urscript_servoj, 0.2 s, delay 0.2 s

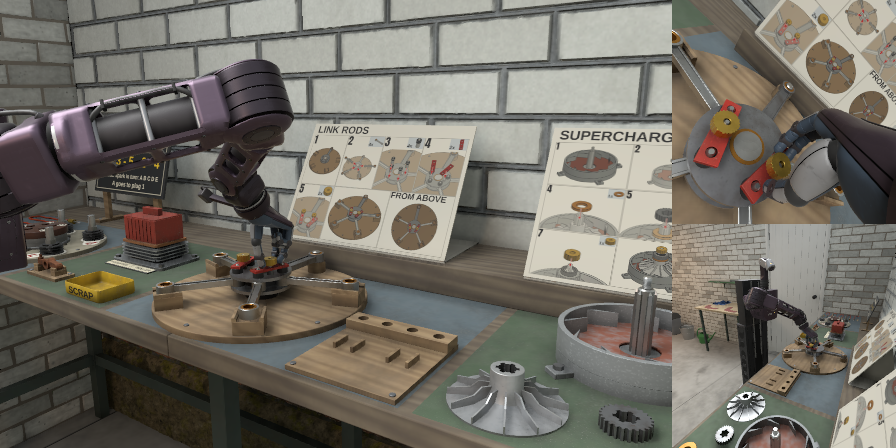R joints 111 38 -126 114 55 -51 83, 519 -102 90, -1 -1 -100, 99 17 -1, 28, tips 12 19 104, 20 59 105, 5 59 105, -8 34 51, -18 33 46. Torso joints 629. Base. Camera -120 -917 384, 69 69 -22, 70 -71 -1
servoj([1.9304, 0.6713, -2.1967, 1.9911, 0.9607, -0.8904, 1.4405])
rq_move(166)
set_thumb([0.012, 0.019, 0.104])
set_index([0.020, 0.059, 0.105])
set_middle([0.005, 0.059, 0.105])
set_ring([-0.008, 0.034, 0.051])
set_little([-0.018, 0.033, 0.046])
set_torso([0.629])
set_base([0.000, 0.000, 0.0000])

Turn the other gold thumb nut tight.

servoj([1.9711, 0.7293, -2.2820, 1.8340, 1.5517, -0.4645, 0.3206])
rq_move(165)
set_middle([0.006, 0.060, 0.105])
set_ring([-0.008, 0.034, 0.053])
set_little([-0.018, 0.034, 0.047])
